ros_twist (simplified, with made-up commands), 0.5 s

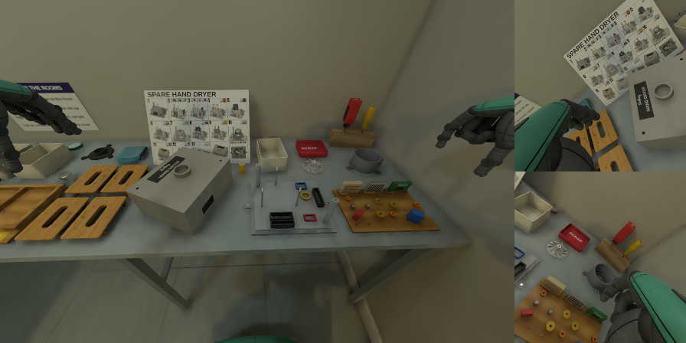R 407 -414 283, 0 0 -100, 100 0 0, 48, tips 15 3 126, 16 90 125, 6 44 74, -10 40 67, -21 39 60. L 417 363 311, 0 0 -100, -100 0 0, 96, tips 15 12 123, 21 -106 124, 4 -106 125, -13 -107 122, -28 -104 102. Base. Camera 145 -3 479, 75 -3 -66, -3 -100 0

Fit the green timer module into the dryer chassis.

right_twist: {linear: {x: 0.141, y: -0.103, z: -0.194}, angular: {x: 0.01, y: -0.01, z: 0.00}}
right_gripper: {position: 0.027}
right_thumb: {thumb_x: 0.000, thumb_y: 0.029, thumb_z: 0.000}
right_index: {index_x: 0.000, index_y: -0.033, index_z: 0.001}
right_middle: {middle_x: 0.000, middle_y: 0.000, middle_z: 0.000}
right_ring: {ring_x: 0.000, ring_y: 0.000, ring_z: 0.000}
right_little: {little_x: 0.000, little_y: 0.000, little_z: 0.000}
left_twist: {linear: {x: 0.000, y: 0.000, z: 0.000}, angular: {x: 0.00, y: 0.00, z: 0.00}}
left_gripper: {position: 0.096}
left_thumb: {thumb_x: 0.000, thumb_y: 0.000, thumb_z: 0.000}
left_index: {index_x: 0.000, index_y: 0.000, index_z: 0.000}
left_middle: {middle_x: 0.000, middle_y: 0.000, middle_z: 0.000}
left_ring: {ring_x: 0.000, ring_y: 0.000, ring_z: 0.000}
left_little: {little_x: 0.000, little_y: 0.000, little_z: 0.000}
cmd_vel: {linear: {x: 0.000, y: 0.000}, angular: {z: 0.000}}
